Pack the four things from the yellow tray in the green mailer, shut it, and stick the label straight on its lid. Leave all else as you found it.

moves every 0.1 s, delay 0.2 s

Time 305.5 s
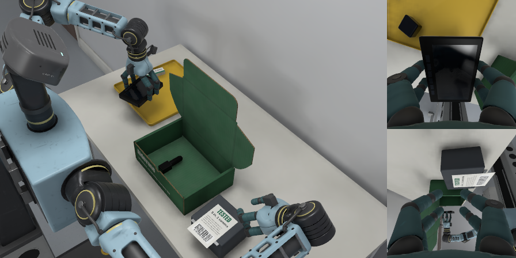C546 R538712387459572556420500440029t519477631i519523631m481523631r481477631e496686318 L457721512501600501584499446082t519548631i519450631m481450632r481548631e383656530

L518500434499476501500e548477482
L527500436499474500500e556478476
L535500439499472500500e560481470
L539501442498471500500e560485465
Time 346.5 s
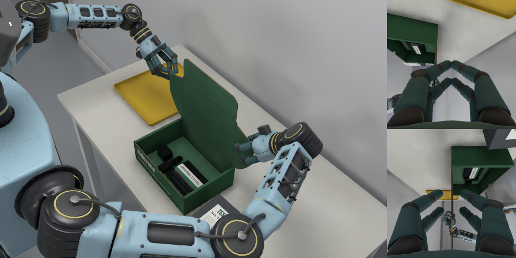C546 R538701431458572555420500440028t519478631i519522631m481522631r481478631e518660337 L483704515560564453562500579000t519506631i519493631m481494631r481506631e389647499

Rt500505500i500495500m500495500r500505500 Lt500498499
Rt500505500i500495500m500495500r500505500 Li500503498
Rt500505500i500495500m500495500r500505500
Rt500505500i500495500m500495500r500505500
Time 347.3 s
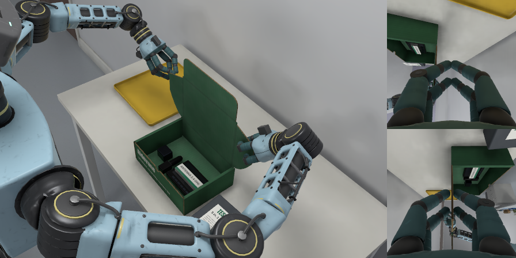C546 R538701431458572555420500440003t519491631i519510631m481510631r481490631e518660337 L483704515560564453562500579000t519506631i519493630m481494631r481506631e389647499

Rt500505497i500492496m500493496r500507496
R499500499t500509495i500486493m500487493r500512494
R499500498500501500500t500511495i500484492m500484492r500515493 L499499498
R499499497500503500500 L499499495r500497498
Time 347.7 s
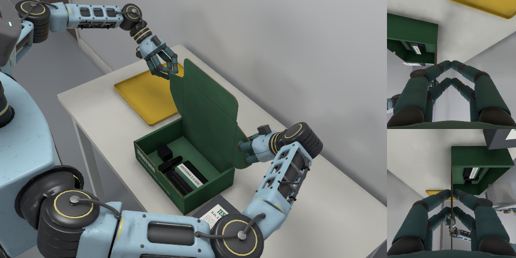C546 R538701431458572555420500440000t519493631i519509631m481508631r481492631e518660337 L483704515560564453562500579000t519506631i519493630m481494631r481506631e389647499

R497499496500507500500 L499499491
R495499496500510500500 L498499487
R493499495500514500500 L497499484m500503498
R492499495500517500500 L495499484
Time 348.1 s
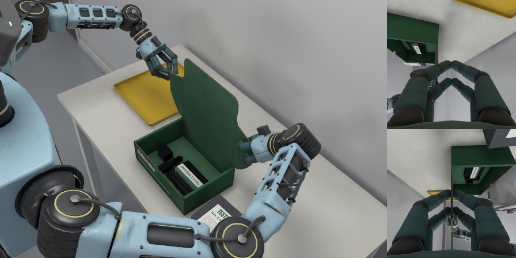C546 R538701431461572557418500443000t519494631i519508631m481507630r481493630e518660335 L483704514561564453562500579000t519506631i519493630m481494631r481507630e388647499

R491500494500519500500 L493499485
R490500495501521500500 L491499486
R488500495501521500500 L491499486
R487500496501522500500 L491499484
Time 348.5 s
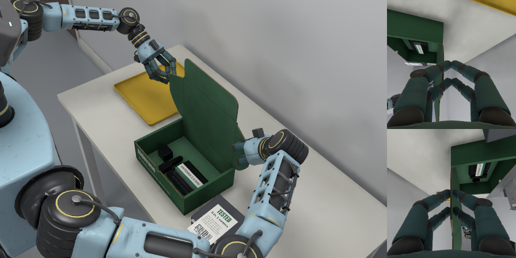C546 R536701429473572563408500461000t519493631i519507631m481508631r481494630e517660326 L482704509561564453562500579000t519506631i519493630m481494630r481507630e384646499

R486500496501522499500e496492479 L492499483
R486500498501522500500e497491484 L493499482m500501500
R486500499502522500500 L494499483
R486500499502522500500 L495500483r500496498
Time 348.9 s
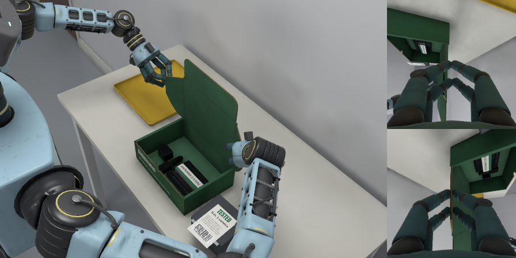C546 R533701428491572569401502486000t519493631i519507631m481508631r481494630e515658317 L479704505561564453561500579000t519506631i519493630m481496629r481508631e379646499

R485501500502522499500 L495500483
R485501500502522499500 L495501482i500504499
R485501501502522498500 L496501482m500501500
R486501501503522498500 L497501481
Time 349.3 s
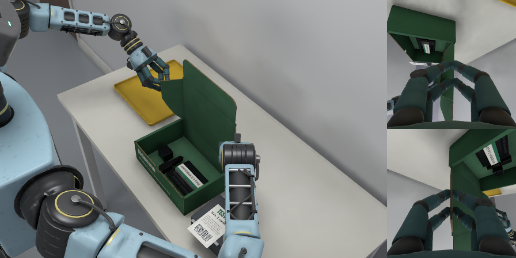C546 R529701427509571570401502511000t519493631i519507631m481507630r481493630e514656313 L477704500561564453562500579000t519506631i519493630m481495629r481508630e376645499

R486501502503522498500 L498501482
R486502503504522498500 L498501482m500501499
R486502503504522498500 L499502483e500495501
R486503503505521497500 L500502484e501495499
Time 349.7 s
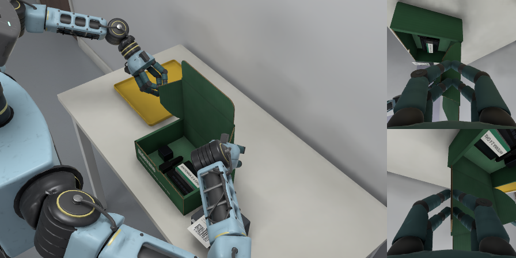C546 R525702427528568567407503536000t519493631i519507631m481507630r481493631e514659313 L476704494561564453562500579000t519506631i519493631m481495630r481508630e373645499

R486503503505521496500 L500503485e501498499
R486504502506521496500 L499503486
R486505502507521496500 L498504486
R485506502508521495500e495524529 L497505485
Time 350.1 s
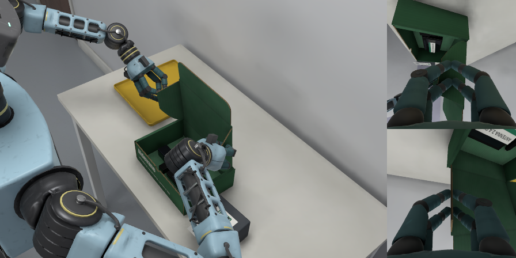C546 R521703428544564563417503555000t519494631i519507631m481507630r481493631e514665319 L476705490561564453562500579000t519506631i519493631m481495629r481508630e372644499

R485507502508521494500 L496506485
R485508501509520494500 L496507484
R485509500510518493500 L495508485
R485512499512516491500 L493510484
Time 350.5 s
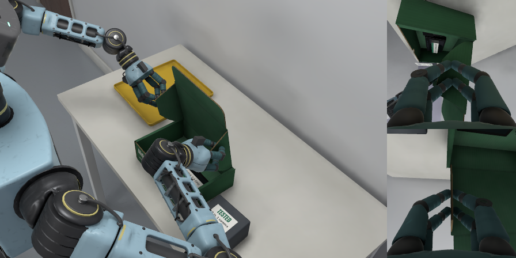C546 R516704428563556554435501576000t519494631i519507631m481507630r481493631e512673327 L475707485561564453562500579000t519506631i519493631m481495629r481508630e371644499

R484514497513513488500 L491513485
R484518493514509486500 L489516485t500499499r500497499
R485520491514505484500 L488518487
R486523490513502482500 L488519489m500500501
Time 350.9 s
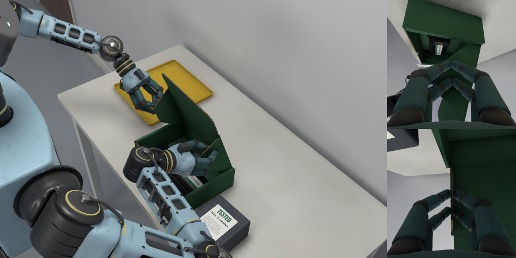C546 R512708428577541548449496586000t519494631i519507631m481507630r481493631e508682334 L473711480561564453562500579000t519506631i519493631m481495629r481508630e370645498

R488524490513500481500 L488520490t500498499m500500501
R489525490512498481500e488513502 L489521491m500501500
R491524491511498482500 L490521493m500500499
R494520493508498485500 L493517495
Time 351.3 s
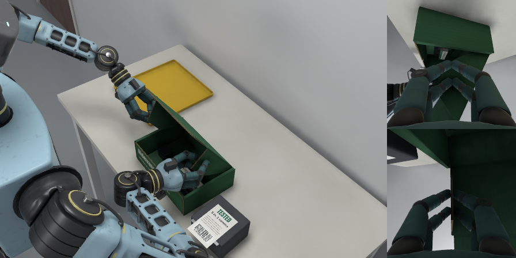C546 R508713425584521551450492586000t519494631i519507631m481507631r481493631e503688334 L469716477561564453562500579000t519507630i519493631m481495629r481508630e367647498

R496515495506498489500 L495513497
R497510497504499492500 L497508497m500501500
R498507498
L499502498
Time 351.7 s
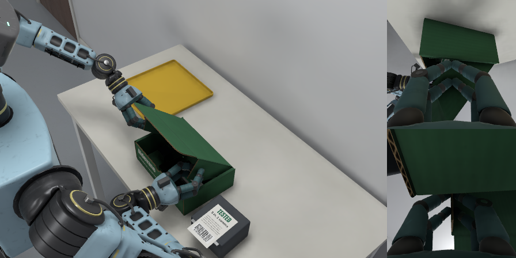C546 R505720423584498554446491584000t519494631i519507631m481507631r481493631e500692335 L466723475561564453562500579000t519506630i519493631m481495628r481508630e367649498

hold
R500501499500500499500
Lr500496498
hold
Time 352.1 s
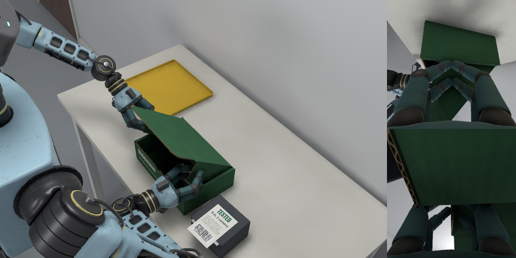C546 R505721423584495554446491583000t519494631i519507631m481507631r481493631e499693336 L466724475561564453562500579000t519506630i519493631m481495629r481508630e367650498

L500499499
L496495504t500507502i500494501m500492503r500506502
L491489511t500529504i500472504m500468506r500530505
L486478518502500502500t500543502i500454501m500450503r500548502
L485468521504501504500t500538499i500458499m500452499r500544499
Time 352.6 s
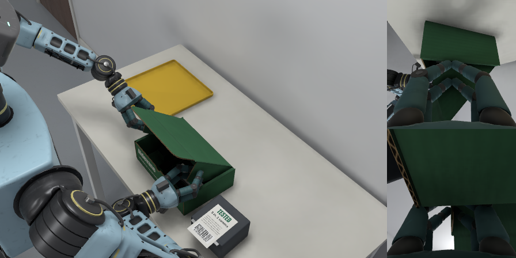C546 R505721423584495554445491583000t519494631i519507631m481507631r481493631e499693336 L466724475560564453562500579000t519508631i519493631m481494629r481508630e367649498

L491455517509503508500t500524497m500462494
L499444511514505511500m500485496r500512497
Ri500486493m500486493r500514492 L506436506518506515500m500498499r500503499e510471502
L510433502521506517500t500501499m500504500r500500499e523467504
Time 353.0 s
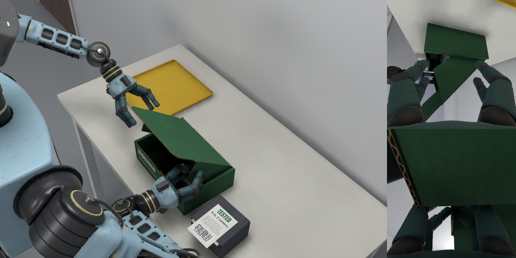C546 R505721423584495554446492583000t519494631i519507631m481507631r481493631e499693336 L461715481558568455562499578087t519552632i519449632m481444632r481554633e360646496

L515434496522507518500e535461504
L519436487523507519500m500503500e548455501
L526447474523507518500r500499500
L532460461522506517500
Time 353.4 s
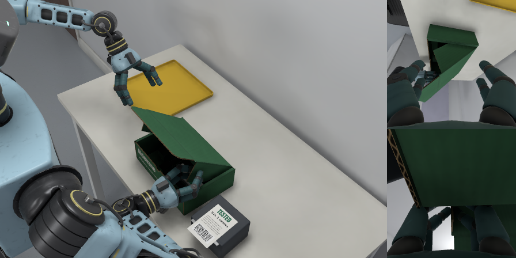C546 R505721423584495554446492584000t519494631i519507631m481507631r481493630e498692336 L463694483541585467569495573095t519556631i519444631m481442631r481557631e365636497

L536477450519506515500
L537490444516505513500m500501500r500499500
L536500442513504511500
L535505443511504509500
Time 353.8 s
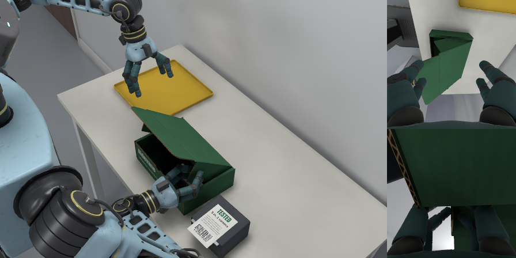C546 R505721423584495554446492584000t519494631i519507631m481507631r481493630e499693336 L473679473520597488575493566096t519556631i519444631m481443631r481557631e387621495

L529510447509503507500e560489464
L523514453506502504500e547495468
L514517461e533499476
L507519469501501500500
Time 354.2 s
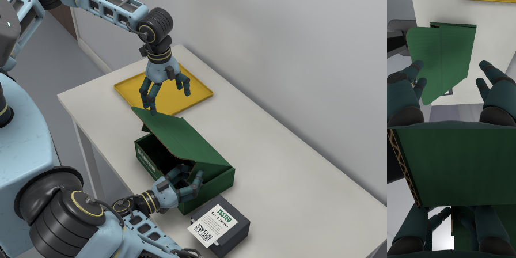C546 R505721423584495554446492584000t519494631i519507631m481507631r481493630e498693336 L485680455507600501579493561095t519556631i519444631m481444631r481556631e411614484

L498520477
L491522483
L488524487
L488526490
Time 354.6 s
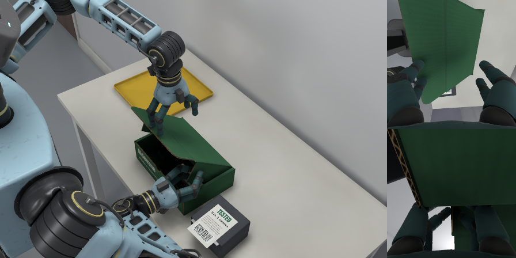C546 R505721422584495554446492584000t519494631i519507631m481507631r481493630e499693336 L489687443505600505580493560095t519556631i519444631m481444631r481556631e421614478

L490529493
L493530496
Rt500511495r500513494 L496531498i500501500
L500531501
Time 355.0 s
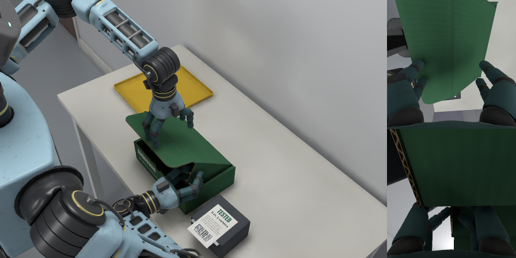C546 R505721423584495554446492583000t519493631i519507631m481507630r481493630e498693336 L486695440505600504580493560096t519556631i519444631m481444631r481556631e422616478

L503530503
L505527505
L504520505
hold
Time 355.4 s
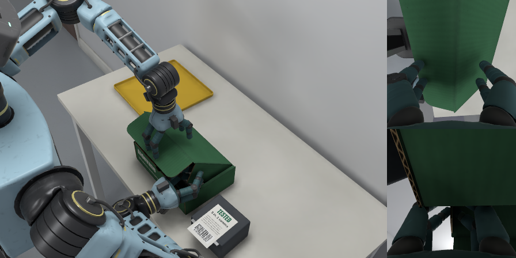C546 R505721423584494554446492583000t519493631i519507631m481507630r481493630e498693336 L485703439505600504580494560095t519556631i519445631m481445631r481556631e424621478

Lm500500501
hold
Lm500501501
hold
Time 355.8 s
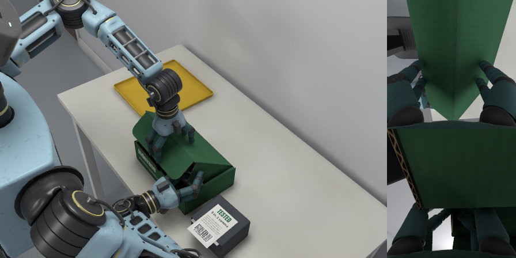C546 R505721423584495554446492584000t519493631i519507631m481507630r481493630e498693336 L487709441505600504580494560096t519556631i519444631m481443631r481556631e426623478

Rt500507497i500491496m500491496r500508497
Rt500501499i500498499m500499499r500501499 Li500501501m500502501
Rt500498500i500502500m500502500r500498500 Lm500503500
Rt500496500i500504500m500504500r500496500
Rt500492500i500508500m500508500r500492500
Rt500489499i500510500m500512500r500488500 L499501501
Rt500490499m500512500r500491500 Li500502501m500503501
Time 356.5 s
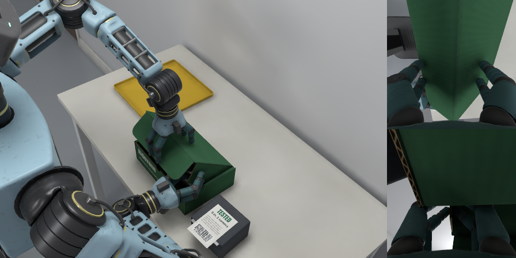C546 R505721422584495554446492584003t519490631i519509631m481510631r481491630e498693336 L487709440505600504580494560096t519556631i519444631m481444631r481556631e426623478

Rt500495499m500510500r500496500
R496500498t500500501 Li500503500
R488500492499499500500
R479501485498499500500m500501500 Lm500504501
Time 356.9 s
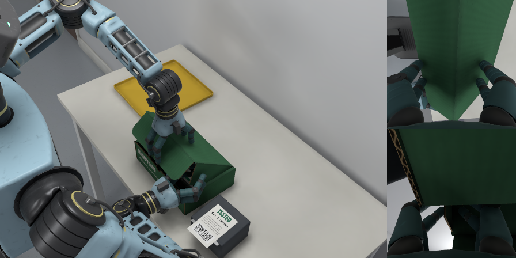C546 R505721422584494554445492583024t519479630i519518631m481522631r481481631e498693336 L487709440505600504580494560097t519556631i519443631m481443631r481556631e426623478

R471501478498498499500m500499500 Li500504501
R470501474497496501500m500498500e494504479
R478499472495490507500m500498500e503492464 Lm500505501
R490498473492485514500m500497500
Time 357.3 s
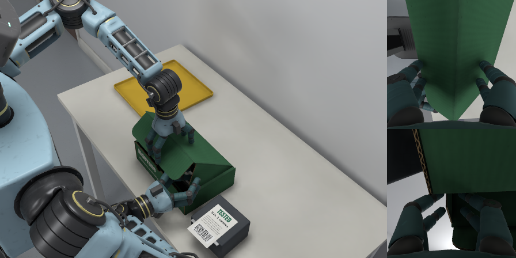C546 R499722419583495555444494583023t519480632i519519631m481525631r481481631e497694334 L487709440505600504580494560097t519556631i519443631m481443631r481556631e426623478

R503496474491481520500m500497501 Li500505501
R512495477491479524500 Lm500505501
R517494481491478526500m500497500 Lm500505501
R521495488491479525500m500497500
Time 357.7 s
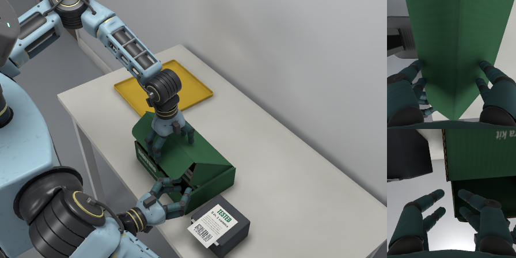C546 R495722410574510567434493575023t519480632i519519631m481522631r481481631e500688320 L486709440505600503580494560096t519556631i519444631m481444631r481556631e426623478

R528497500492481524500m500498500
R535499512493484522500m500499500
R540500521495487520500 Li500503501
R542500527496490517500
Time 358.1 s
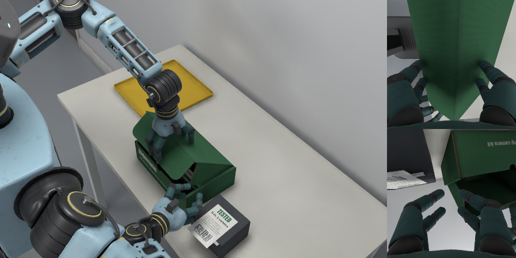C546 R501721406550536579422479558023t519480632i519519631m481519631r481481631e505667302 L487710440505600504580493560095t519556631i519445631m481445631r481556631e426623478

R543500529496491516500 Lm500503501
R541500530496491516500e519482525
R540501531497491516500 Li500502501
R536503530497492514500
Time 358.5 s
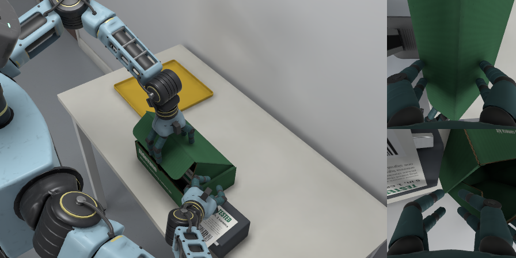C546 R514722414529549582420465549023t519480632i519519631m481519631r481481631e508659302 L487710440506600504580493560095t519556631i519445631m481445631r481556631e426623478

R529508528498493511500 Lm500502500
R521511525498495509500 Li500502500
R513514521499496506500
R508513516499497504500
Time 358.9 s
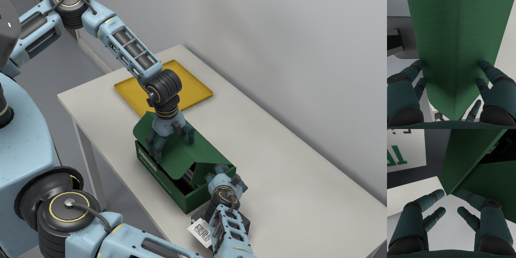C546 R526724424512555582423453543023t519480632i519519631m481519631r481481631e515653313 L487710441505600504580493560095t519556631i519445632m481445631r481556631e426623478

R503509509
R500504504
R499501501500500500500
hold
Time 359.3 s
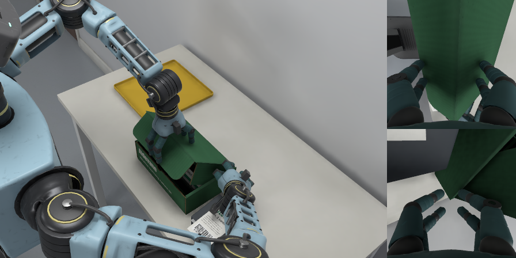C546 R530728430505557582424449540023t519480632i519519631m481519631r481481631e518653322 L487710441506600504580493560095t519556631i519445631m481445631r481556631e426623478

Lm500502500
Li500501500m500501500
R498502501i500499501
R498503501
R498504501
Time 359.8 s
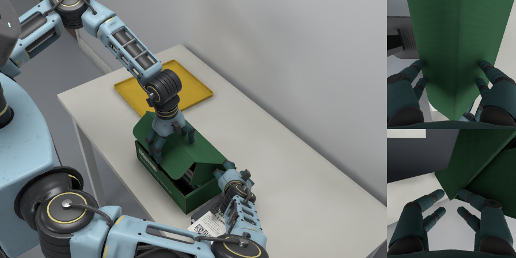C546 R530728430505556582424448540023t519480632i519520631m481519631r481481631e518653323 L487710441506600504580493560095t519556631i519445631m481445631r481556631e426623478

hold
R498504501i500498500 Lm500501501
R498504501i500497500
hold
R498504501
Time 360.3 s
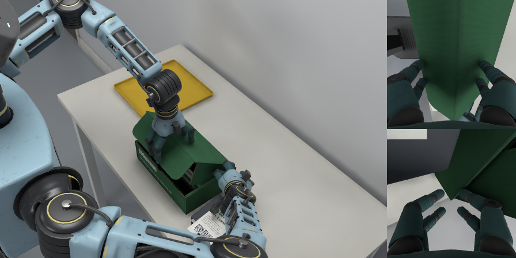C546 R531729430504556583424448540024t519480632i519521632m481519631r481481631e518654323 L487710440506600504580493560095t519556631i519444631m481444631r481556631e426623478

Ri500496500
hold
Ri500495499 Lm500502500
hold
Ri500494499 L501502502
Ri500494499 L504506504501500498500
L506511506502500497500i500502501
Ri500493499 L507515507503500496500
L507517507503500496500
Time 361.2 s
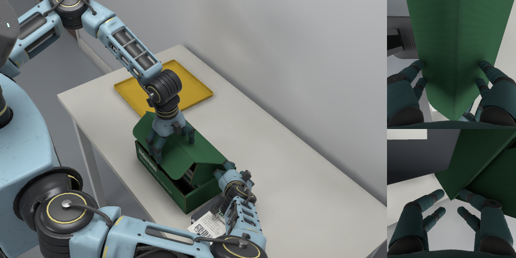C546 R531729430504556583425448539024t519480632i519521631m481519631r481481631e518654323 L487710441506600504580493560096t519556631i519444631m481444631r481556631e426624478

L507518506m500503501
L506518506502500497500
Ri500492499 L505518505502500496500i500504501
L503519504m500504501
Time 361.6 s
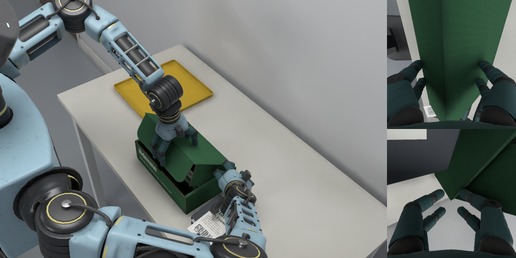C546 R530729430504556583425448539024t519480632i519521631m481519631r481481631e518654323 L490715443509599507579488560096t519556631i519443631m481444631r481556631e428626477

L501520502
Ri500492498 L498519500500500501500t500499500r500499500
L494516497497500505500
Ri500492498 L490513493495500507500i500505501m500505501
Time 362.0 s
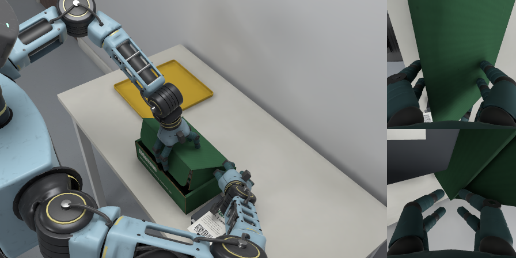C546 R530729430504556583425448539024t519480632i519520632m481519631r481481631e518654323 L491721444512599509579485560097t519557631i519443631m481443631r481557631e429629476

Ri500492498 L485510490495500506500t500497501r500497501
L480508486r500495501e500500500
Ri500491498 L475508483t500495502i500499500m500499500
L474508482t500495501i500497499m500497499r500493501
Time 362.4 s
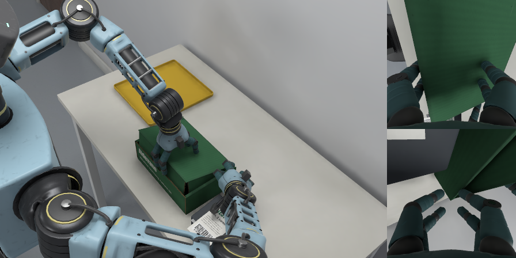C546 R530729430504556583425447539024t519480632i519520631m481519631r481481631e518654323 L489725442508599506579490560096t519559630i519447632m481447632r481560630e430632476

L474508483499500502500t500495501
Ri500490498 L475508483t500495501r500495501
L476508484
L479509486
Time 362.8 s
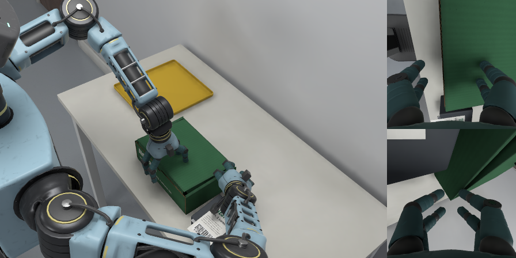C546 R530729430504556583425447539024t519480632i519520631m481519631r481481631e518654323 L481728437507600505579491560094t519556631i519445631m481445631r481556631e430630476

L486509491t500497501r500497501
L492509495
Ri500490498 Lt500498501r500498501
hold
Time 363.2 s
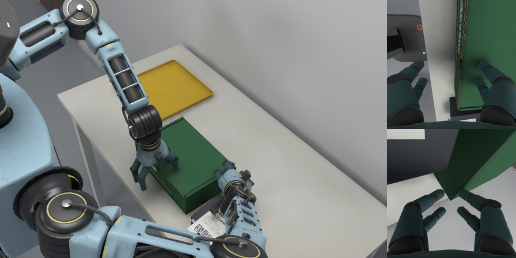C546 R530729430504556583425447539023t519480632i519520631m481519631r481481631e518654323 L475730432506600505579492560093t519554631i519445631m481445631r481554631e431630475

Lt500497501r500497501
hold
hold
R500496496m500501500r500499501 L498495500t500501501i500496500m500496500r500501501
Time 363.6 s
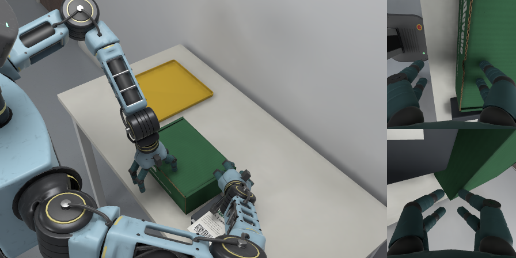C546 R530728430504556583425447539023t519480632i519519631m481519631r481481631e518654323 L474731431507600506579491560095t519556631i519445631m481445631r481556631e431630475

R500486491498500497500 L498484501r500502501
R499478483496499490500i500492497 L499471505t500502500r500502501
R494472477494497482500i500500499 L498463512499500500500r500503500
R489477473492496475500i500507501 L496465527500500499500t500502499r500502499
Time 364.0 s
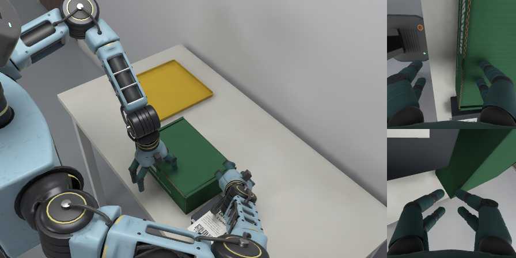C546 R531727429505557582424449540016t519480632i519513630m481520631r481480631e518652322 L475728432506600505580492560100t519557632i519441631m481441631r481557632e430629475

R486484474490496471500i500508502 L495472542501500499500e469482521
R486491476489495469500e494493482 L495479554501500499500
R486494476488495468500e492504481 L496484559502500498500
R486495475488495467500e491511479 L497485561
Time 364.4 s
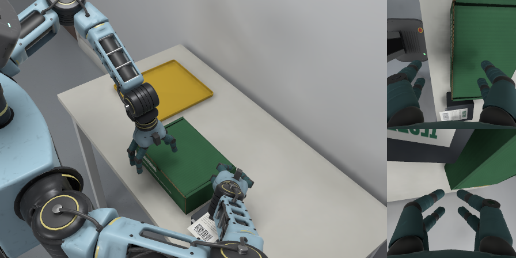C546 R529720421516560578413471540020t519480632i519517630m481520631r481480631e516643315 L474718439507600505579491560102t519559631i519440631m481441631r481559631e422623481

R485495474488495467500e490516479 L496486560502500498500e462504523
R485495475489495467500e490518481 L496486558502500498500e463510522
R485496474489495468500e490517483 L496487555502500498500
R484498474489495468500e491517488 L497489547
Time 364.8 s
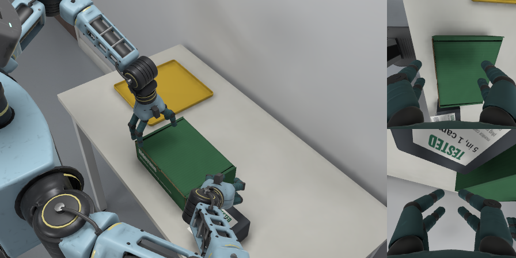C546 R524718411537560571408516535023t519480632i519519631m481520631r481480631e513646308 L473712461509599506579489560103t519559631i519440631m481441631r481559631e409621489

R484499473489495467500e491518490 L497492535502500499500
R483500473491495466500e492518491 L498495520
R483501472493496464500e491522492
R481503471493496464500e491524495 L499499503
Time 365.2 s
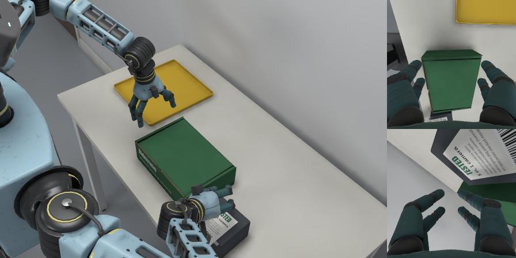C546 R520717403552553567417549526023t519480632i519520631m481520631r481480631e510651302 L472709476511599507579487559103t519559631i519440631m481441631r481559631e399623494

R479504470491496466500e490523495
R478505470488496469500e490520495 L499500500
R477506470486496471500e490517493
R474509469485495473500e489516493
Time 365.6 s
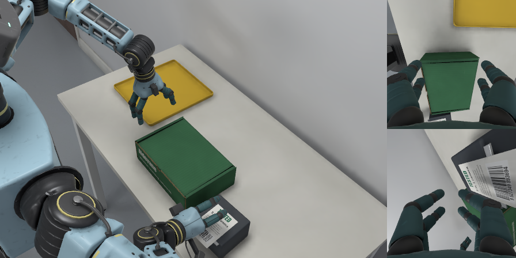C546 R514718392568532566447583515023t519480632i519520631m481520631r481480631e507658299 L472708478511599508579486559103t519559631i519440631m481441631r481559631e398623494

R471512468484495476500e488515492
R467516469483495484500e488512491
R466519472483496492500e488509490
R469519478486497499500e490507492
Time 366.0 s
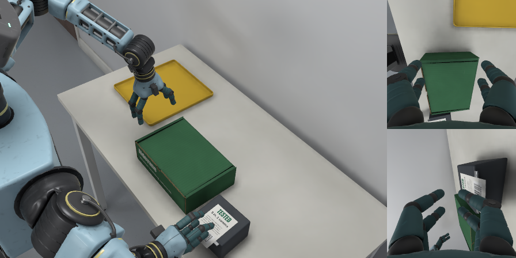C546 R507720383573522565471596499023t519480632i519520631m481520631r481480631e503664296 L472708478511599508579486559103t519559631i519440631m481441631r481559631e398623494

R474516483489498502500
R483510490
R491505495497499501500
hold
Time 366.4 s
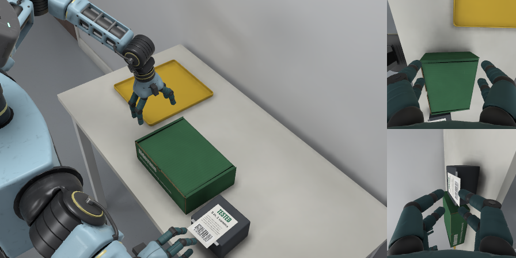C546 R497726375572529563478596482023t519480632i519520631m481520631r481480631e499666293 L472708478511599508579486559103t519559631i519440631m481441631r481559631e398623494

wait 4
R499500500
R499500501 L499500501
hold
hold
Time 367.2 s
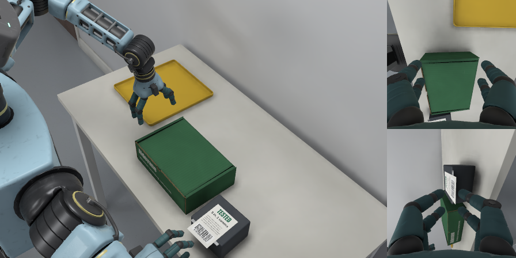C546 R495727373571531563477595479023t519480632i519520631m481520631r481480631e499667293 L472708478511599508579486559103t519559631i519440631m481441631r481559631e398623494

hold
R507504506499500501500
R515509512
R521513517499500502500
